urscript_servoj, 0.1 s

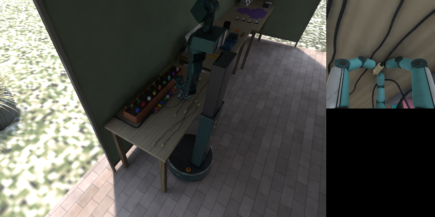R joints 38 -1 82 -30 -108 -41, 234 -200 821, 0 -10 -99, 100 6 0, 29, tips 0 -22 137, 19 11 137, -20 12 136. Torso joints 833. Base. Camera -360 1073 2154, 38 -57 -73, -84 -55 -1
servoj([0.6555, -0.0157, 1.4273, -0.5296, -1.8865, -0.7172])
rq_move(205)
set_thumb([0.000, -0.022, 0.137])
set_index([0.019, 0.011, 0.137])
set_middle([-0.020, 0.012, 0.136])
set_torso([0.833])
set_base([0.000, 0.000, 0.0000])

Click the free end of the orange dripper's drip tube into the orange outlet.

rq_move(220)
set_thumb([0.000, -0.019, 0.137])
set_index([0.014, 0.008, 0.137])
set_middle([-0.016, 0.010, 0.136])
set_base([0.000, 0.000, -0.0001])
